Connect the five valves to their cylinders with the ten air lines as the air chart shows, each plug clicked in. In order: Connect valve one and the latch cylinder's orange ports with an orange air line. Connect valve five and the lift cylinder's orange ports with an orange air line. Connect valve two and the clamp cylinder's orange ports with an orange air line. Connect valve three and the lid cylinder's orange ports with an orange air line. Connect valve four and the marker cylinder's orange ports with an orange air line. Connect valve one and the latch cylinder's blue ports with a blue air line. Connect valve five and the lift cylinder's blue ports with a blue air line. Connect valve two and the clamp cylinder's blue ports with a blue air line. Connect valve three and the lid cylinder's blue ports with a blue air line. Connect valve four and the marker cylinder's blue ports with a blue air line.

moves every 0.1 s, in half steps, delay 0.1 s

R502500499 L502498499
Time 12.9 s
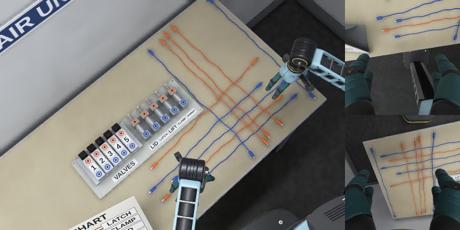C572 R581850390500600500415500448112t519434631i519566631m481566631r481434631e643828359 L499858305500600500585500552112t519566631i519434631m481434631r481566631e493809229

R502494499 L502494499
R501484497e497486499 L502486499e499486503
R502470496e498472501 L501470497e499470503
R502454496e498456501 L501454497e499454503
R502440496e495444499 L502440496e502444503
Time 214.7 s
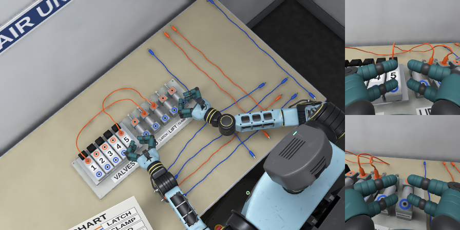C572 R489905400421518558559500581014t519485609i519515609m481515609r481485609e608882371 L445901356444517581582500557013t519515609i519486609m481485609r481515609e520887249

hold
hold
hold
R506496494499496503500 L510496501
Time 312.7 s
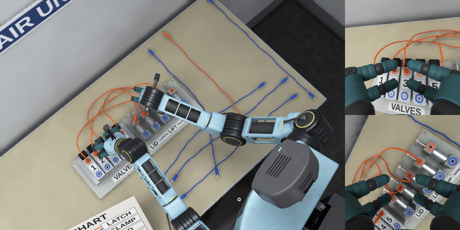C572 R460894395489593536595520478037t519473611i519527611m481527611r481473611e537861352 L416891353437569536566522572013t519515609i519485609m481485609r481515609e496873274

B501497505
B504488519
B508477537
B512468550
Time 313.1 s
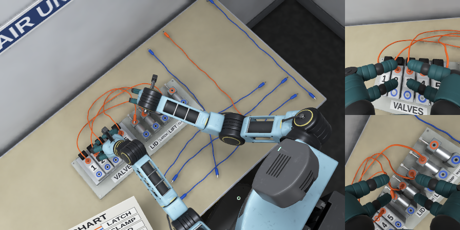C572 R456894393487592536596520482037t519473611i519527611m481527611r481473611e536861353 L415891349436569534563522575013t519515609i519485609m481485609r481515609e496873274

B513466553
B511471547
B507481532
hold
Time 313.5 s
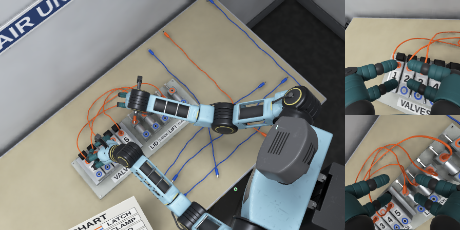C572 R444894391482593533598520496037t519473611i519527611m481527611r481473611e529861361 L409891342431569524551523583013t519515609i519485609m481485609r481515609e501873277

hold
hold
hold
hold
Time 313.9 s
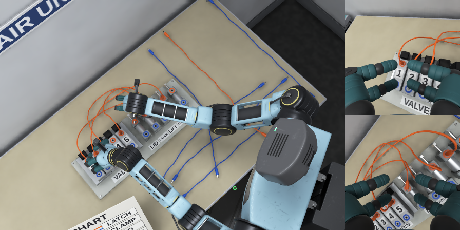C572 R443894389482592533598520497037t519473611i519527611m481527611r481473611e528861362 L409891339431569524550522584013t519515609i519485609m481485609r481515609e502873277

hold
hold
hold
R507508492
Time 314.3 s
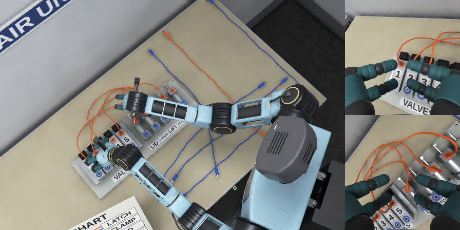C572 R443894390482593533598520497037t519473611i519527611m481527611r481473611e528861362 L409891340431569523551522583013t519515609i519485609m481485609r481515609e502873277

R509520488498500501500
R512536481497502499500
R516548479496502500500
R513554490
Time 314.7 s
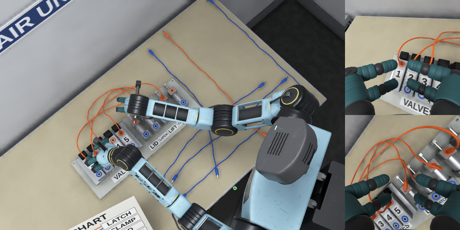C572 R445898388482593532598520496037t519473611i519527611m481527611r481473611e529862361 L409891340431569523551522583013t519515609i519485609m481485609r481515609e502873277

R505552504
R497550511
R492548509
R491542505
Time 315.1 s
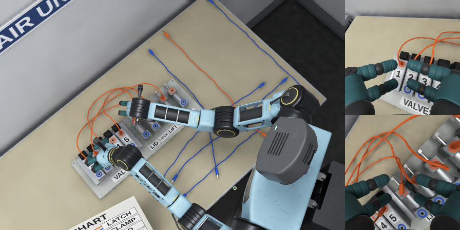C572 R445907388482593531598520495037t519473611i519527611m481527611r481473611e530864360 L409891340431569523551522583013t519515609i519485609m481485609r481515609e502873277

R492538502
R494530501
R497522499
R500512500
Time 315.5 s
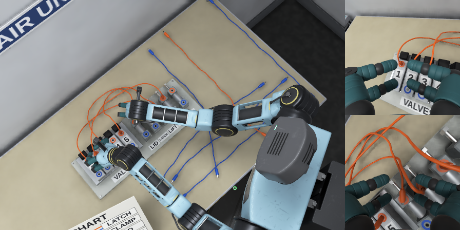C572 R443913389483593531598520495037t519473611i519527611m481527611r481473611e529863361 L409891340431569523551522583013t519515609i519485609m481485609r481515609e502873277

hold
hold
hold
R502498499496500500500t500504498i500496498m500496498r500504498
R502500499491498501500t500510498i500490498m500490498r500510498
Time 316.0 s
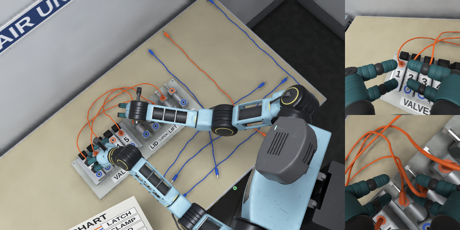C572 R443914389482593531598520495037t519473611i519527611m481527611r481473611e529863361 L409891340431569523551522583013t519515609i519485609m481485609r481515609e502873277

R501500502485498502500t500510498i500490498m500490498
R501502502479498500500t500502498i500497498m500497498r500504498
R501504502475496501500t500503498i500494497m500494497r500506497
R503506501472496500500t500501499i500498499m500498499r500502499
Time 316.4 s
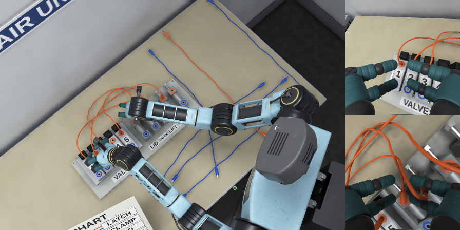C572 R442915389482595525598520495020t519482609i519518609m481518609r481482609e529862362 L409891340431569523551522583013t519515609i519485609m481485609r481515609e502873277

R503506501471494503500t500504499i500495498m500495498r500504498
R502504499473496502500t500505498i500494497m500494497r500505497
R502502499478496501500t500499501i500501501m500501501r500499501
R502500499482498501500t500499502i500502502m500502502
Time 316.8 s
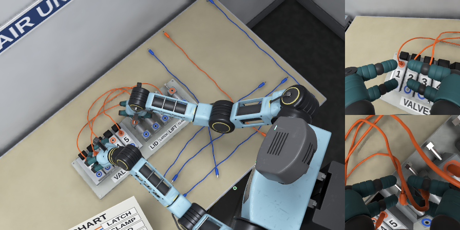C572 R442916389481598509598520494013t519485607i519514607m481514607r481486607e527860364 L409891340431569523551522583013t519515609i519485609m481485609r481515609e502873277

Ri500503503m500503503r500497503
R503498498
hold
hold
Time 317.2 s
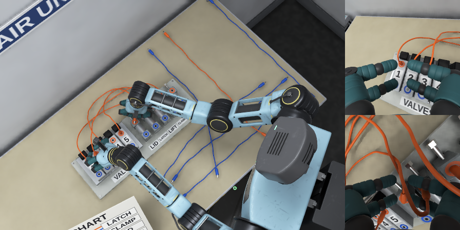C572 R442916388480598501598520494016t519484609i519516609m481516609r481484609e526859364 L409891340431569523551522583013t519515609i519485609m481485609r481515609e502873277

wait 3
R502504499
R502508499e492490498
R502510499e491488496
R501508497e491488496
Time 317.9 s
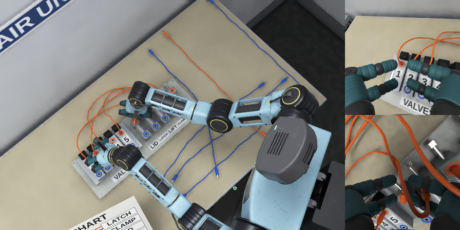C572 R442917388480598501598520494016t519484609i519516609m481516609r481484609e526859364 L409891340431569523551522583013t519515609i519485609m481485609r481515609e502873277

hold
hold
hold
hold
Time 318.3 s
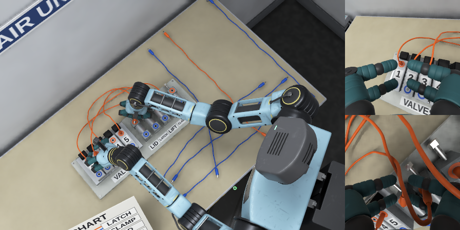C572 R442918388480598501598520494016t519484609i519516609m481516609r481484609e525858363 L409891340431569523551522583013t519515609i519485609m481485609r481515609e502873277

hold
hold
R505498497
hold
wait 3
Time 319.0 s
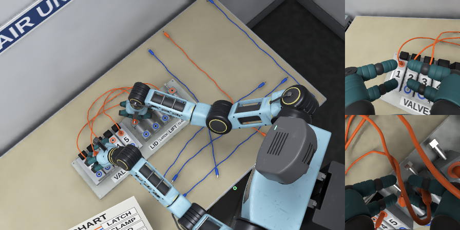C572 R442918388480598501598520494016t519484609i519516609m481516609r481484609e526858362 L409891340431569523551522583013t519515609i519485609m481485609r481515609e502873277

Rt500505500i500495500m500495500r500505500
hold
Rt500505500i500495500m500500499r500505500
Rt500505500i500495500m500501499r500505500
Rt500505500i500495500r500505500
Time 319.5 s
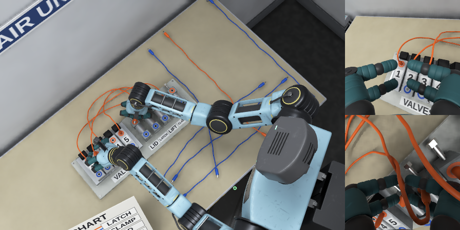C572 R442918388480598501598520494006t519489609i519511609m481515610r481488609e526858362 L409891340431569523551522583013t519515609i519485609m481485609r481515609e502873277

Rt500505500i500495500r500501500
Rt500505500i500495500r500499500
Rt500505500i500495500
Rt500506500i500494500
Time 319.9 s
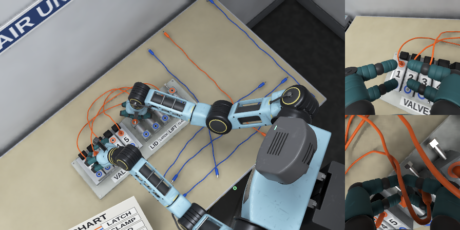C572 R442918388480598501598520494000t519494610i519507610m481516609r481490609e526858362 L409891340431569523551522583013t519515609i519485609m481485609r481515609e502873277

Rt500505499i500493499
Rt500504496i500494494m500496497r500505497
Rt500508490i500486486m500487491r500512490
Rt500513486i500480478m500481485r500518484
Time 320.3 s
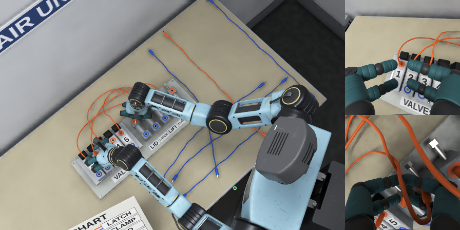C572 R442918388480598501598520494000t519496612i519507612m481516609r481490609e526858362 L409891340431569523551522583013t519515609i519485609m481485609r481515609e502873277

R502496499t500514486i500479478m500480483r500517484
R502494499t500513488i500480479m500481484
R503492498t500511489i500482481m500483486r500515487
R506488499t500508492i500486486m500487490r500511491
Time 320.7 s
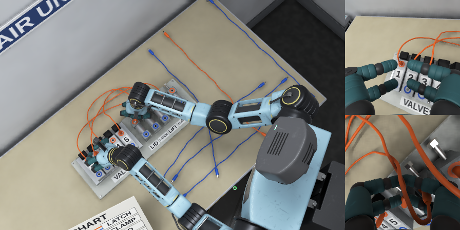C572 R442918388480598501598520494000t519497609i519506610m481514608r481493607e526858362 L409891340431569523551522583013t519515609i519485609m481485609r481515609e502873277

R508484498t500505495i500491491m500491494r500508495
R508480498i500490491
R506480499t500510490i500484483m500484486r500514487
R506482499t500512488i500481480m500481483r500517484
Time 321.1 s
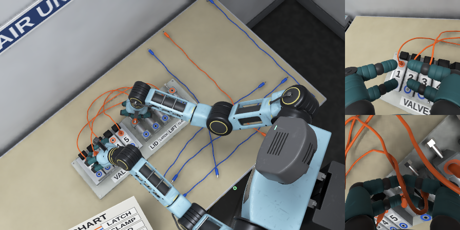C572 R443915388480598501598520494000t519496608i519506609m481514608r481492608e526859361 L409891340431569523551522583013t519515609i519485609m481485609r481515609e502873277

Rt500512489
Rt500512490i500481481m500482484
Rr500516485
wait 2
R503490501
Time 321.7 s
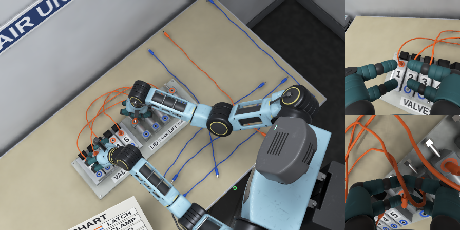C572 R443914388480598501598520494000t519497607i519506609m481514608r481493607e526859361 L409891340431569523551522583013t519515609i519485609m481485609r481515609e502873277

R502480499500498500500e501496506
R502472499508494502500e506506506
R501468497519490505500e513516502
R499470498527486507500e519524501
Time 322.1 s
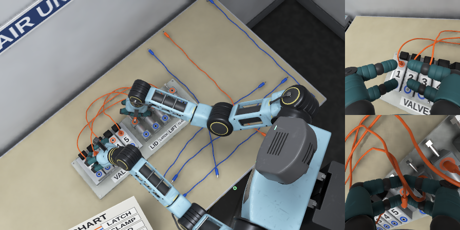C572 R443911388480598503598520496000t519497607i519506609m481514608r481493607e526859361 L409891340431569523551522583013t519515609i519485609m481485609r481515609e502873277

R499472494533482509500e522528499
R497476495535480510500e524528498
R497478495536480511500e525528499
R497480495536480511500e525528499
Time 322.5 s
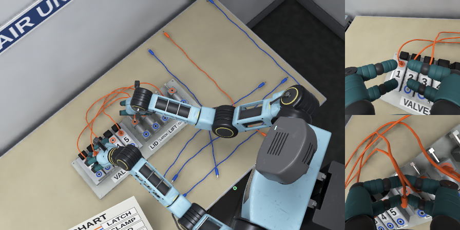C572 R442907388474595519596525509000t519497607i519506609m481514608r481493607e530864360 L409891340431569523551522583013t519515609i519485609m481485609r481515609e502873277

R498482492536480511500
R498482492538480510500
R498484492538480510500
R496484493538480510500
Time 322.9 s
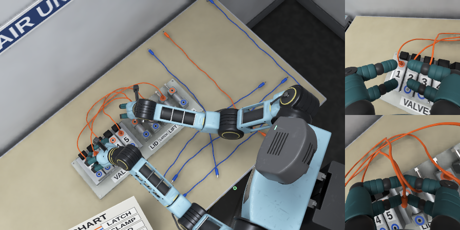C572 R441904388465587535593527526000t519497607i519506609m481514608r481493607e535869359 L409891340431569523551522583013t519515609i519485609m481485609r481515609e502873277

R498488492538480510500
R498488492538478510500
R497490490536478511500
R498492489536480511500
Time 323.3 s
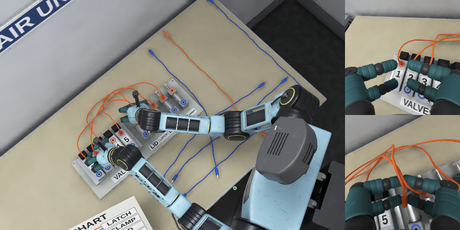C572 R440902387456576548587525542000t519497607i519506609m481514608r481493607e539873359 L409891340431569523551522583013t519515609i519485609m481485609r481515609e502873277

R498492489538480510500
R498492489538480510500
R498494489538480510500
R498496489538480510500
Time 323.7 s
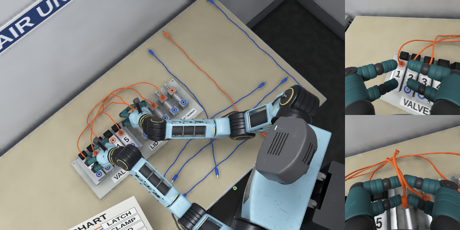C572 R439900386446562557580519556000t519497607i519506609m481514608r481493607e544877360 L409891340431569523551522583013t519515609i519485609m481485609r481515609e502873277

R500498488536480511500
R500500488537480513500e524512525
R500504488536480511500
R500506488536480511500
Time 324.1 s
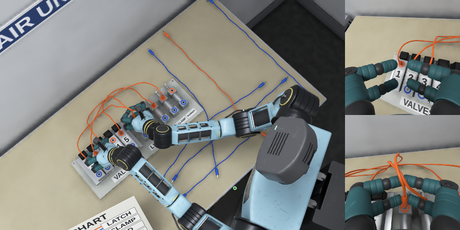C572 R438900384436545562573511568000t519497607i519506609m481514608r481493607e549879362 L409891340431569523551522583013t519515609i519485609m481485609r481515609e502873277

R501508490533480509500
R502510492525486507500
R501512495516490504500
hold
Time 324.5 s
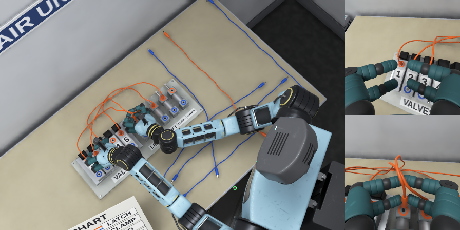C572 R438901383428531562565501576000t519497607i519506609m481514608r481493607e552881366 L409891340431569523551522583013t519515609i519485609m481485609r481515609e502873277

hold
hold
hold
hold
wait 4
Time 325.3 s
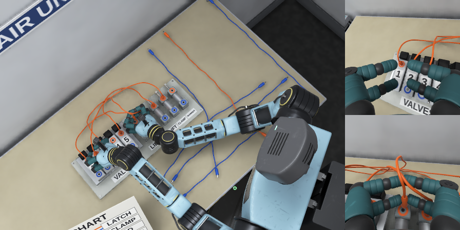C572 R438902382427529561564500577000t519497607i519506609m481514608r481493607e553881367 L409891340431569523551522583013t519515609i519485609m481485609r481515609e502873277

hold
hold
hold
R502500499
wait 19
R502504499501500502500
R501508497
R501512497504500502500
R501512497
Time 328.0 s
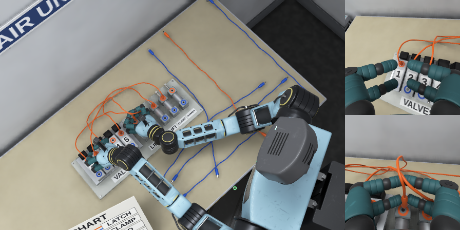C572 R438903382427529561564500577000t519497607i519506609m481514608r481493607e553881367 L409891340431569523551522583013t519515609i519485609m481485609r481515609e502873277

R501512497
R502514499
R502514499
R502514499
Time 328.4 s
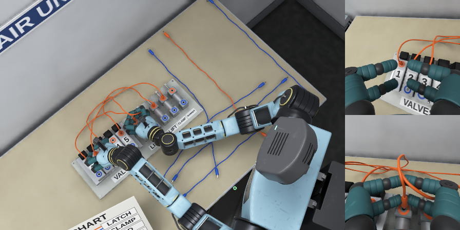C572 R438905382426527562564499577000t519497607i519506609m481514608r481493607e552881366 L409891340431569523551522583013t519515609i519485609m481485609r481515609e502873277

R502512499
R502510499
R503508501
R503508501
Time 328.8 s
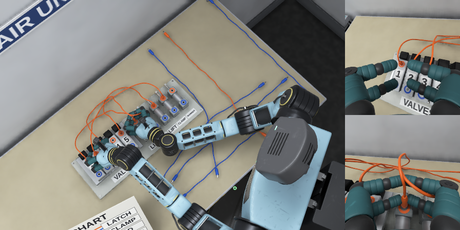C572 R437907382426527562564499577000t519497607i519506609m481514608r481493607e552880366 L409891340431569523551522583013t519515609i519485609m481485609r481515609e502873277

hold
hold
R503504501501502502500t500512490
hold
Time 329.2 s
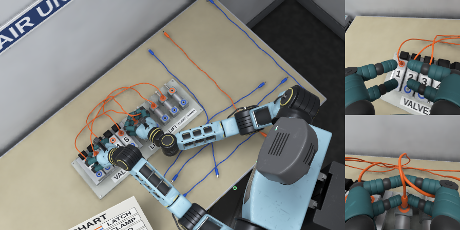C572 R437908382426527562564499577000t519497607i519506609m481514608r481493607e552880366 L409891340431569523551522583013t519515609i519485609m481485609r481515609e502873277

hold
R503502501500500500500
hold
hold
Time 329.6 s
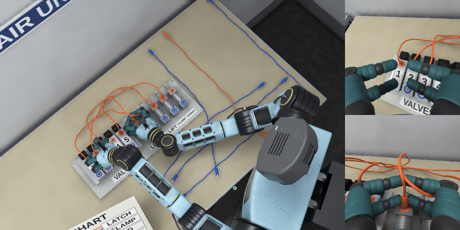C572 R438908382427527562565500576000t519497607i519506609m481514608r481493607e551880365 L409891340431569523551522583013t519515609i519485609m481485609r481515609e502873277

hold
R501504502
R501508502
R501514502
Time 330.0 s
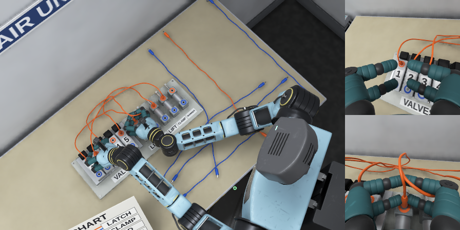C572 R437908382427527562564499576000t519497607i519506609m481514608r481493607e551880365 L409891340431569523551522583013t519515609i519485609m481485609r481515609e502873277

R501520502
R499524503
R500526504
Rr500516486
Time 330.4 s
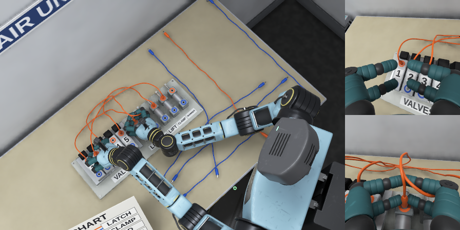C572 R437909382427527562565499576000t519497607i519506609m481514608r481493606e551880365 L409890340431569523550522583013t519515609i519485609m481485609r481515609e502873277

hold
R500512504
R502510503
hold
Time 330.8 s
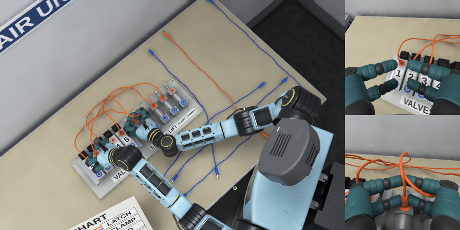C572 R437910382427528562565499576000t519497607i519506609m481514608r481493606e550880365 L409891339431569524550522583013t519515609i519485609m481485609r481515609e501873277

hold
hold
R503506501m500482485
R503502501t500506494i500487487m500486489r500510491
R504502500t500495500i500501496m500496497r500499499
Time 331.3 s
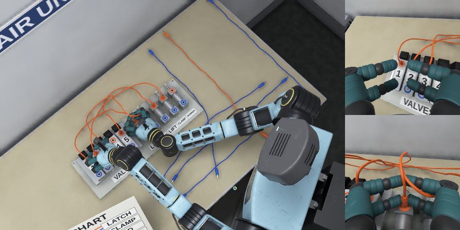C572 R437909382427528562565499576000t519497607i519506609m481514608r481493606e551880365 L409891340431569524551522583013t519515609i519485609m481485609r481515609e502873277

R508500498t500488501i500511500m500503501r500490502
R514498492t500488502i500513501m500505502r500489503
R522492483t500490502i500513502r500490503
R533484474i500510501m500503501r500495501
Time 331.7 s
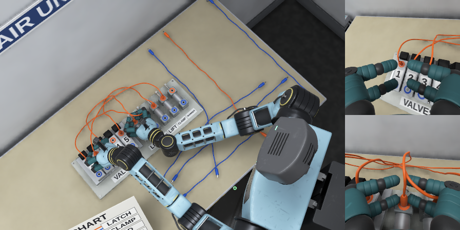C572 R438910382427528562565499576010t519487608i519513608m481516609r481486608e552881365 L409891340431569523551522583013t519515609i519485609m481485609r481515609e502873277

R541478467i500507500m500501500r500499500e532512500
R543478466
R537480472
R524488482i500499500
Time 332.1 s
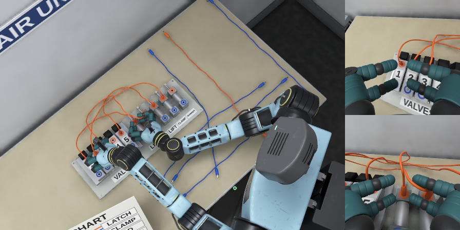C572 R443907377426527562564499577025t519482609i519523609m481518609r481481609e557883365 L409891340431569523551522583013t519515609i519485609m481485609r481515609e502873277

Ri500498500
R506496494i500497500
Ri500496500
hold
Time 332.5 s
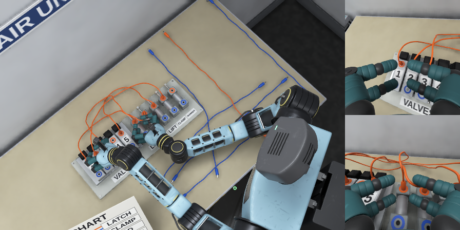C572 R446906375426527562564499576024t519482609i519522609m481518609r481481609e559884364 L409891340431569523551522583013t519515609i519485609m481485609r481515609e502873277

Ri500497500
hold
hold
hold
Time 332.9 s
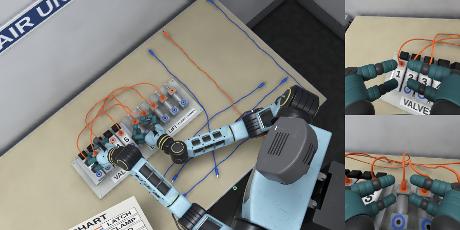C572 R446905375427527562565499576021t519482609i519519609m481518609r481481609e560884364 L409891340431569523551522583013t519515609i519485609m481485609r481515609e502873277

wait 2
Re502502487
Re506504474
R501498497500498500500i500499500m500499500e509506467 L501498497501500502500
R500496488499494503500t500504498i500494497m500494497r500506497e509504476 L497492495501498506500
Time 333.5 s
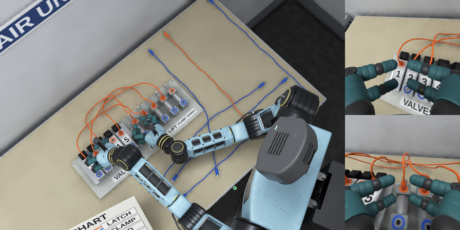C572 R446905375427527562564500576020t519482609i519518609m481518609r481481609e560884362 L409891340431569523551522583013t519515609i519485609m481485609r481515609e502873277

R498490476499488505500t500502500i500498500m500498500r500502500 L491486492501496513500
R496478461497476511500t500505497i500493496m500493496r500507496 L481474488501494525500
R496464454498464517500t500500501i500500501m500500501r500500501 L472462484500492539500
R503450457502454527500t500504498i500494497m500494497r500506497 L468446481500492553500
